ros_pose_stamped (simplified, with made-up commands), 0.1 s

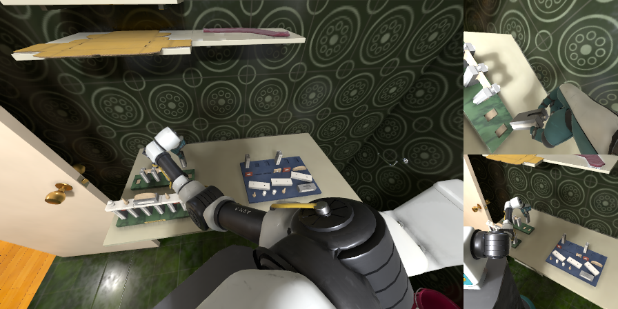R 660 -187 188, -4 -20 -98, 98 -19 0, 19, tips 15 23 124, 15 69 125, 6 45 63, -10 43 56, -22 41 51. Base. Head -38 46. Camera 56 -52 764, 55 -43 -72, -62 -79 0
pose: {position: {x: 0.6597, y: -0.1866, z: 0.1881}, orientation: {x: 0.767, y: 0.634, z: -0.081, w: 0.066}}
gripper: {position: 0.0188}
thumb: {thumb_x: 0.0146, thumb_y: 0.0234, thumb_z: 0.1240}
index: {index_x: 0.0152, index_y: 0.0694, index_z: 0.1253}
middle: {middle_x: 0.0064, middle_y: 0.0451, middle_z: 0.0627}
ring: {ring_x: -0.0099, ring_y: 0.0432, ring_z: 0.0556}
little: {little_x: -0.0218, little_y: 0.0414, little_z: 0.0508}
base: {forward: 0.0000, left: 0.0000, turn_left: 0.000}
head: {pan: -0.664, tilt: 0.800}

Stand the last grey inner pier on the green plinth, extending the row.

pose: {position: {x: 0.6667, y: -0.1516, z: 0.1627}, orientation: {x: 0.767, y: 0.634, z: -0.080, w: 0.066}}
gripper: {position: 0.0038}
thumb: {thumb_x: 0.0166, thumb_y: 0.0434, thumb_z: 0.1187}
index: {index_x: 0.0181, index_y: 0.0481, index_z: 0.1191}
middle: {middle_x: 0.0064, middle_y: 0.0443, middle_z: 0.0633}
ring: {ring_x: -0.0099, ring_y: 0.0427, ring_z: 0.0557}
little: {little_x: -0.0211, little_y: 0.0406, little_z: 0.0517}
base: {forward: 0.0001, left: 0.0002, turn_left: 0.000}
